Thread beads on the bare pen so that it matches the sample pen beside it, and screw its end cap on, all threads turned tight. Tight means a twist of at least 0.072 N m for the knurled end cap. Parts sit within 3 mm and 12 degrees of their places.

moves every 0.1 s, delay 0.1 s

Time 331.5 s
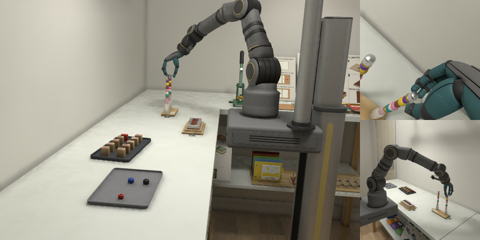C513 R490551687500600500402500522014t512526605i520553605m505553606e562479625

R499500499500501500500t500506500i500495500m500494500
Rt500501500i500498500m500494500
R499500500500503500500i500500499m500494500
R501500499500509500500t501508497i499496498m500498498
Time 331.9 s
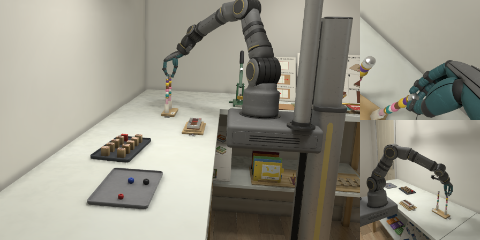C513 R490551687500600500403500523007t512529605i520550606m505547606e562479625

R503500499500518500500t502514495i499494498m500497497
R503500499500533499500t502515495
R501500499499546499500t501513496i499494498m499495497
R499500499500554500500i498493498m499494497
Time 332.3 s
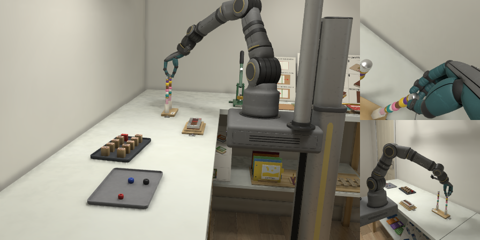C513 R491551686501600500410501544004t512531604i520549605m506548605e560476619

R498499499500557501500t503513495i498492497m499492496
R498499500501559501500t505515494
R498499500501562501500t506516494i498492497m500492496
R498497501502552500500t507514495i498491497
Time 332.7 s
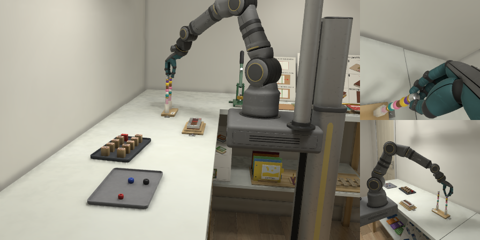C513 R491552686500600497453503588001t509533603i520549605m505546604e551475609

R498497502503534500500t508514495m500494497
R499497502503517499500
Rt510513495i497490496m500496498
hold
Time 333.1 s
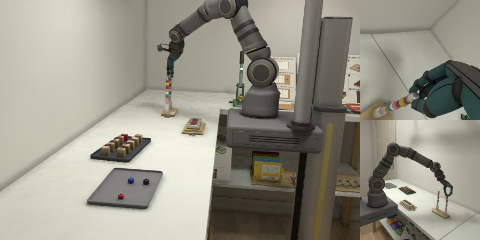C513 R490551686500600500489500599000t508535603i521550606m505544603e546477606

Rt511512495i497488495m500497499
Rt511511496m500498500
Rt508505499i498491497m500500501
Rt505502500i498493498m500501501
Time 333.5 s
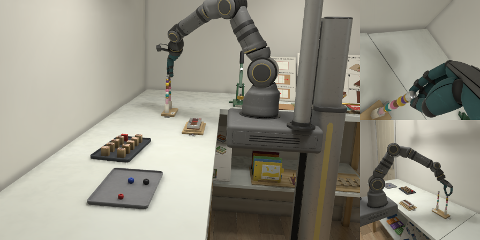C513 R490551687500600500489500599000t511535603i521549605m505543603e545477606

R499500499t502502500i499497499
R498500499500499500500t500502499i500501500m500499499
R498500499499487500500t500501499m500500499
R499501499499468500500t501500499i500502500m500501499
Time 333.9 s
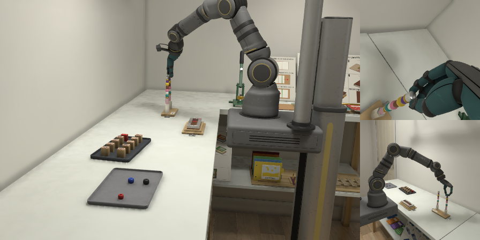C513 R490551686500600500486500599001t509534603i521551606m505543604e546477606

R500501500499451500500t501498500i500502500m500503500
R501500501500444500500t501497500i500503499m500504500
R501498502501442501500t502492501i499504499m500508501
R500498502501439501500t502492501m500510502
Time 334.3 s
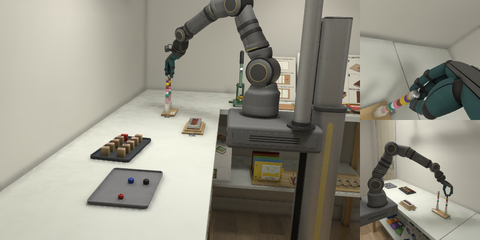C513 R490552686502600498436503577008t510530603i521555605m505547603e555475613

R499497502501435502500t502494501m500510503
R499497502501445503500i500499500m500505501
R499496502500464503500i500498500m500501500
R499497501500482503500m500499500
